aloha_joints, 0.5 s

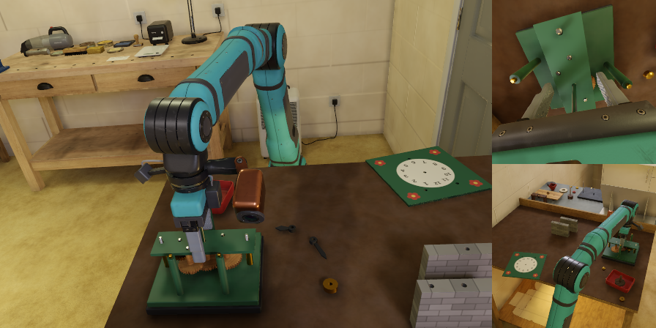R joints 4 18 73 0 89 -102, 842 -58 994, 0 0 -100, -99 -13 0, 74. Base. Camera 1335 164 1453, -83 -21 -51, -19 98 -10
[0.075, 0.322, 1.272, 0.001, 1.548, -1.777, 0.68, 0.000, 0.000, 0.000]

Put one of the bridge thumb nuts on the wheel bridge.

[0.061, 0.342, 1.090, -0.001, 1.703, -1.816, 0.37, 0.000, 0.000, 0.000]
